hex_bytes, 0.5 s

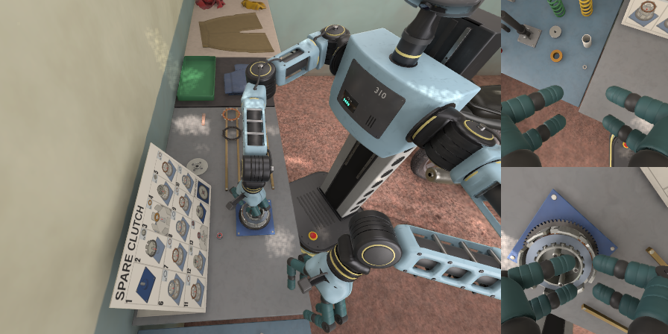R 18 691 343, -5 100 5, -71 -7 70, 15, tips 19 -16 109, 19 15 108, -19 16 110, -19 -16 110. L 128 555 59, -36 89 -29, -43 12 90, 41, tips 19 28 113, 19 -28 113, -19 -28 113, -19 28 113. Base. Camera 1450, 3 81 58, 100 -4 0

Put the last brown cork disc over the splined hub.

8008136B8800800800DCA80080080080080F80E800800800800800800800800800800800800A2E800800800800800800800800800800800800800800800
